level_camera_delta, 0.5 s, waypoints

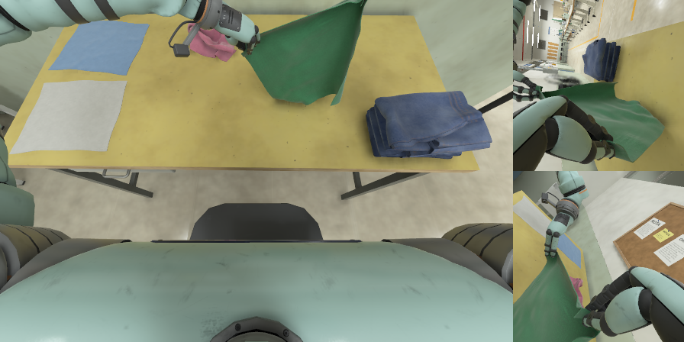R 201 195 422, -23 94 27, -83 -33 44, 0, tips 13 33 105, 18 44 106, 3 43 106. L -20 299 415, 16 85 51, -98 6 20, 0, tips 12 -31 106, 18 -42 105, 3 -41 106. Base. Head 0 63. Camera 1325, 0 95 32, 100 0 0

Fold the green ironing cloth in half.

R491505518505481496500t504535480i498477487m502487492 L468435524471501492500t506461478i496525486m502513492 B500500499 E500499
